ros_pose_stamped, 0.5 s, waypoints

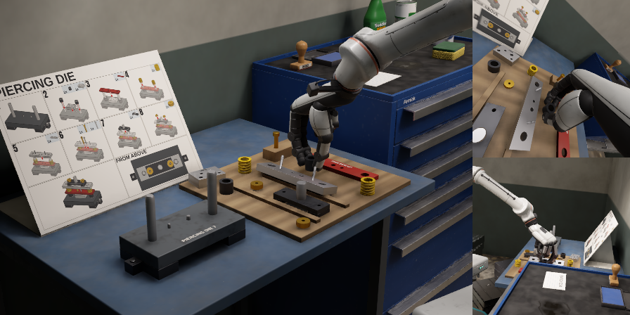R 599 92 56, 0 0 -100, 100 0 0, 20, tips 21 45 176, 34 85 178, 9 88 178, -14 61 79, -31 59 72. Base. Camera -554 966 645, 80 -47 -38, -51 -86 -1
pose: {position: {x: 0.5988, y: 0.0915, z: 0.0565}, orientation: {x: 0.707, y: 0.707, z: -0.001, w: 0.000}}
gripper: {position: 0.0205}
thumb: {thumb_x: 0.0212, thumb_y: 0.0446, thumb_z: 0.1762}
index: {index_x: 0.0337, index_y: 0.0849, index_z: 0.1780}
middle: {middle_x: 0.0090, middle_y: 0.0879, middle_z: 0.1783}
ring: {ring_x: -0.0142, ring_y: 0.0607, ring_z: 0.0794}
little: {little_x: -0.0311, little_y: 0.0594, little_z: 0.0722}
base: {forward: 0.0000, left: 0.0000, turn_left: 0.000}

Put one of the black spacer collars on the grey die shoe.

pose: {position: {x: 0.5784, y: 0.1655, z: 0.1253}, orientation: {x: 0.694, y: 0.720, z: -0.003, w: 0.001}}
gripper: {position: 0.0057}
thumb: {thumb_x: 0.0217, thumb_y: 0.0529, thumb_z: 0.1743}
index: {index_x: 0.0327, index_y: 0.0822, index_z: 0.1766}
middle: {middle_x: 0.0088, middle_y: 0.0824, middle_z: 0.1763}
ring: {ring_x: -0.0144, ring_y: 0.0612, ring_z: 0.0790}
little: {little_x: -0.0303, little_y: 0.0589, little_z: 0.0727}
base: {forward: 0.0002, left: -0.0002, turn_left: 0.000}
